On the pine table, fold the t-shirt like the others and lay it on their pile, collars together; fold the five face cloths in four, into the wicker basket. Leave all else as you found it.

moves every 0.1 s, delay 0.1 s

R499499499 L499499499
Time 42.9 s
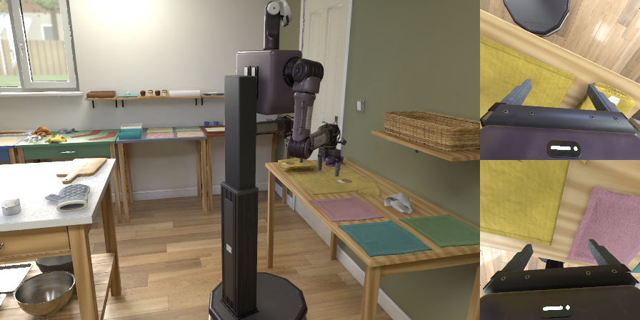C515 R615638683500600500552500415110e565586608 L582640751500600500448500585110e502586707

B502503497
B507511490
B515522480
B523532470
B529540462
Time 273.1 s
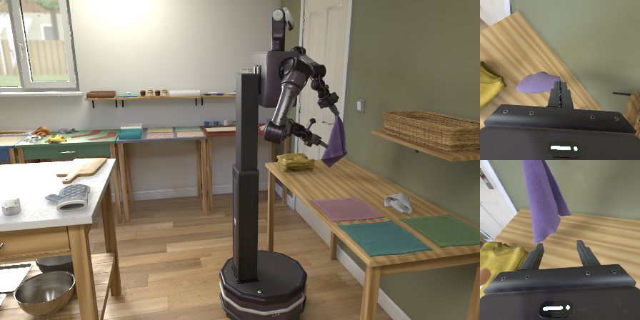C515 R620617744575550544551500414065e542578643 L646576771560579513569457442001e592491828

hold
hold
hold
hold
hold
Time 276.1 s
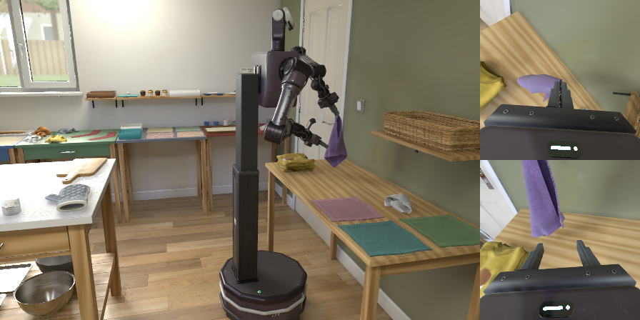C515 R620617744575550544551500414065e542578643 L646576771560579513569457442001e592491828

hold
hold
hold
hold
hold
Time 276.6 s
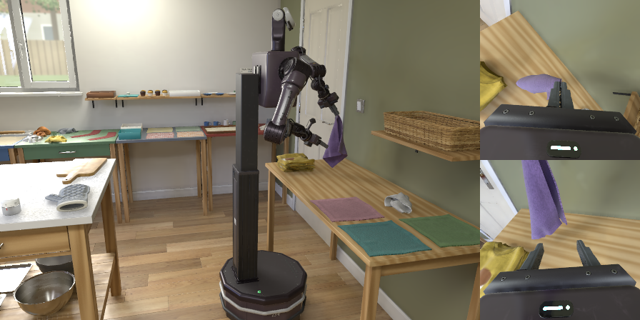C515 R620617744575550544551500414065e542578643 L646576771560579513569457442001e592491828

hold
hold
hold
hold
hold
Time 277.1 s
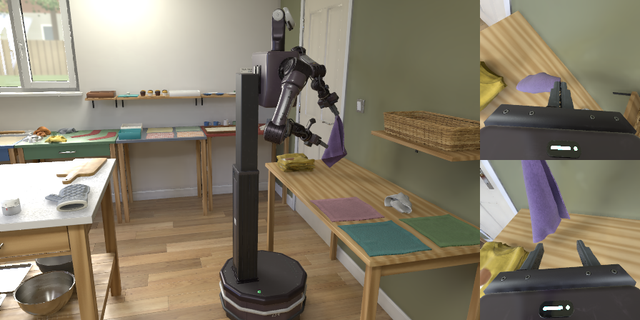C515 R620617744575550544551500414065e542578643 L646576771560579513569457442001e592491828

hold
hold
hold
hold
hold
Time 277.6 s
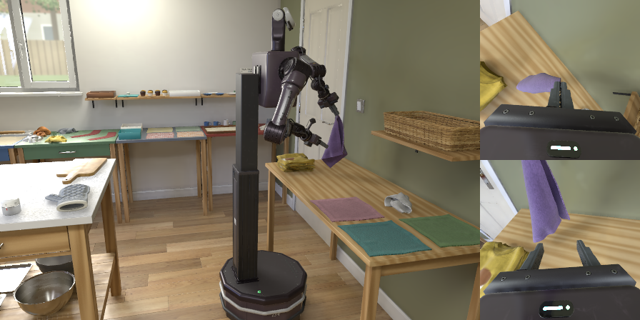C515 R620617744575550544551500414065e542578643 L646576771560579513569457442001e592491828

hold
hold
hold
hold
hold
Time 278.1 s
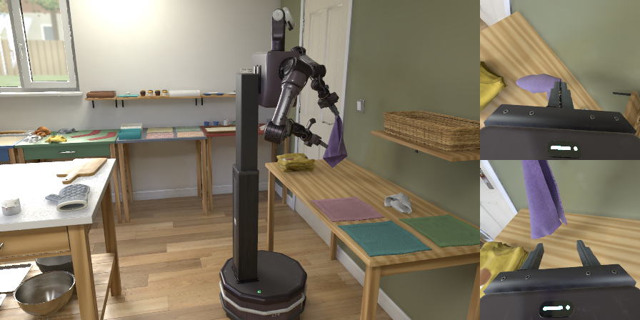C515 R620617744575550544551500414065e542578643 L646576771560579513569457442001e592491828

hold
hold
hold
hold
hold
hold
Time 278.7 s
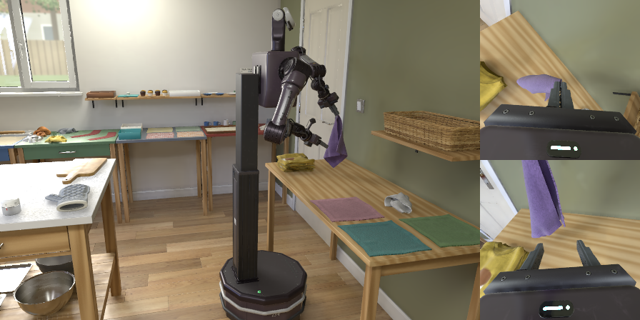C515 R620617744575550544551500414065e542578643 L646576771560579513569457442001e592491828

hold
hold
hold
hold
hold
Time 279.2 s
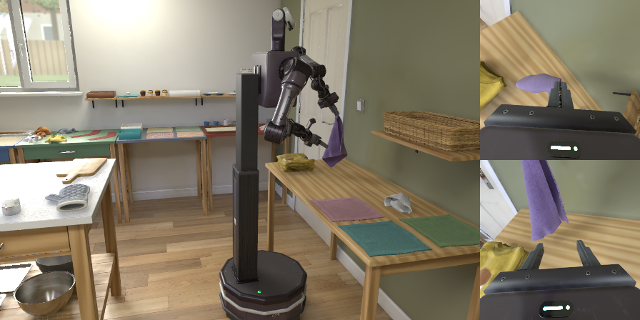C515 R620617744575550544551500414065e542578643 L646576771560579513569457442001e592491828

hold
hold
hold
hold
hold
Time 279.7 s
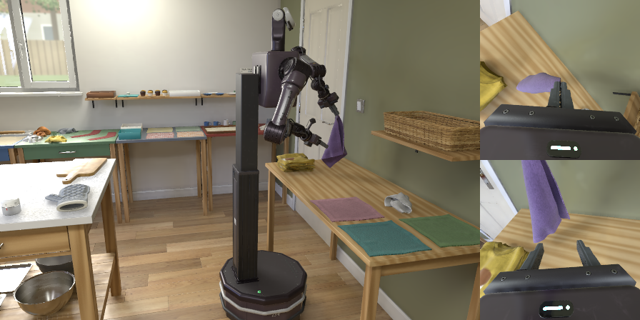C515 R620617744575550544551500414065e542578643 L646576771560579513569457442001e592491828

hold
hold
hold
hold
hold
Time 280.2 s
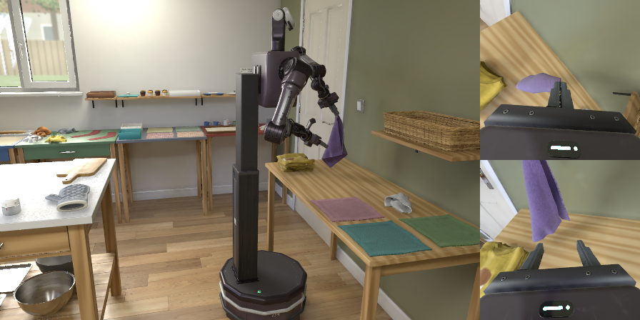C515 R620617744575550544551500414065e542578643 L646576771560579513569457442001e592491828

hold
hold
hold
hold
hold
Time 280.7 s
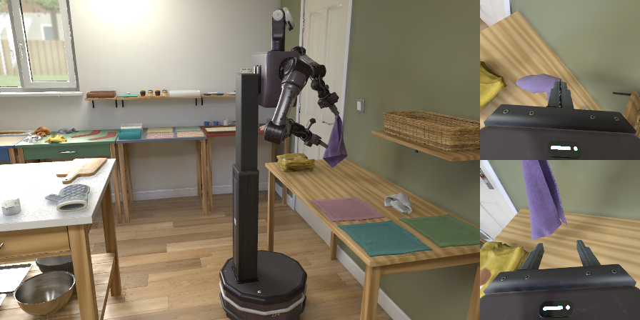C515 R620617744575550544551500414065e542578643 L646576771560579513569457442001e592491828

hold
hold
hold
hold
hold
hold
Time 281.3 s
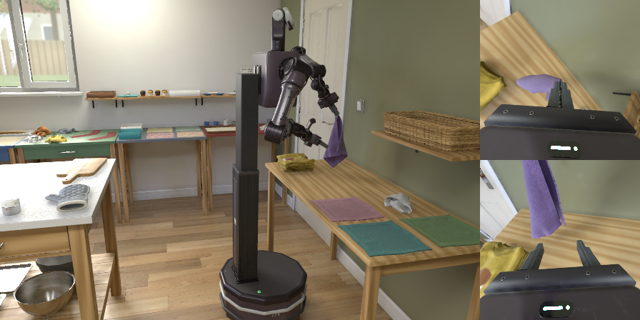C515 R620617744575550544551500414065e542578643 L646576771560579513569457442001e592491828

hold
hold
hold
hold
hold
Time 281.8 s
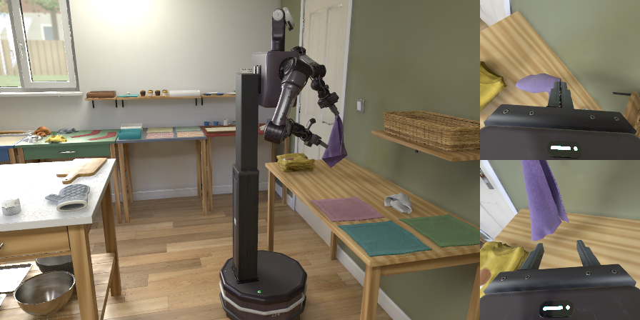C515 R620617744575550544551500414065e542578643 L646576771560579513569457442001e592491828

hold
hold
hold
hold
hold
hold
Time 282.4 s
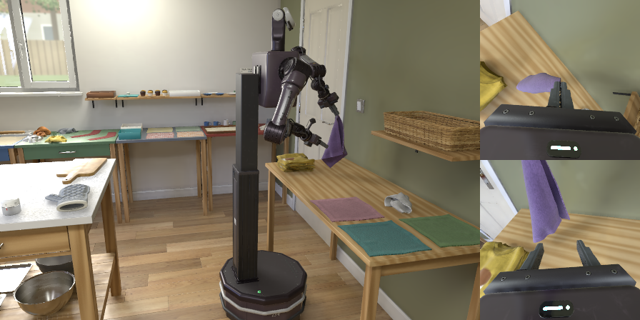C515 R620617744575550544551500414065e542578643 L646576771560579513569457442001e592491828

hold
hold
hold
hold
hold
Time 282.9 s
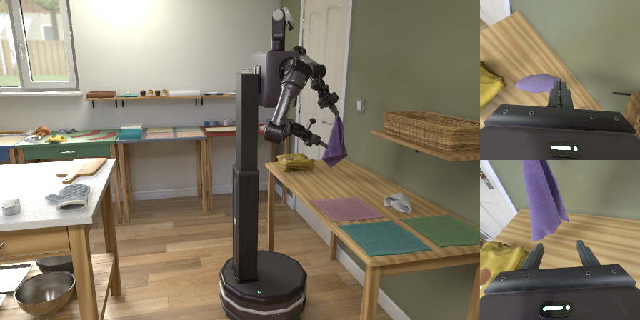C515 R620617744575550544551500414065e542578643 L646576771560579513569457442001e592491828

hold
hold
hold
hold
hold
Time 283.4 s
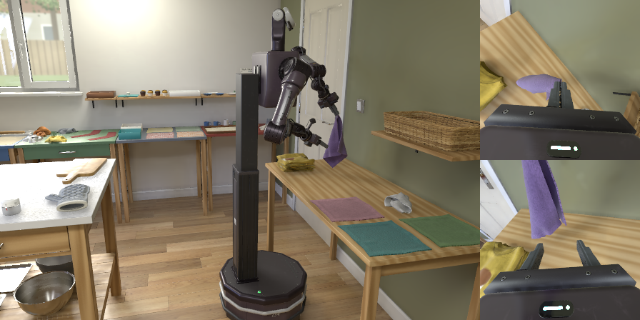C515 R620617744575550544551500414065e542578643 L646576771560579513569457442001e592491828

hold
hold
hold
hold
hold
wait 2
